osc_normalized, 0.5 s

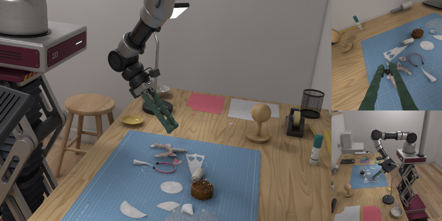R 476 107 83, 68 -16 -72, -24 -97 -1, 13. Camera 703 -1132 640, -18 91 -37, 97 22 7

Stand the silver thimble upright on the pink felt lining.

[-0.077, -0.352, -0.057, 0.003, -0.002, -0.217, 0.83]
